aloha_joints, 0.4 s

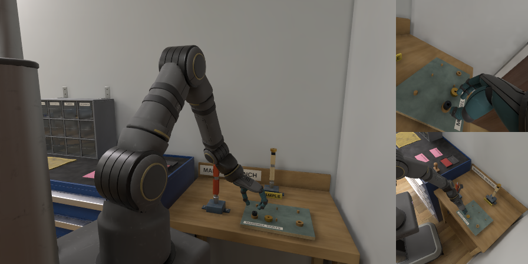R joints -2 31 3 116 -70 42 155, 492 -68 849, 28 2 -96, 7 -100 0, 26, tips 13 20 104, 20 60 105, 5 59 105. Torso joints 540. Base. Camera -221 -335 1217, 81 56 -17, 56 -83 0
[-0.041, 0.541, 0.054, 2.026, -1.225, 0.727, 2.697, 0.33, 0.013, 0.020, 0.104, 0.020, 0.060, 0.105, 0.005, 0.059, 0.105, 0.540, 0.000, 0.000, 0.000]

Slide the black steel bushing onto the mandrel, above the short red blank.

[-0.065, 0.674, 0.031, 1.944, -1.270, 0.710, 2.765, 0.31, 0.013, 0.022, 0.104, 0.020, 0.058, 0.105, 0.005, 0.058, 0.105, 0.540, 0.000, 0.000, 0.000]
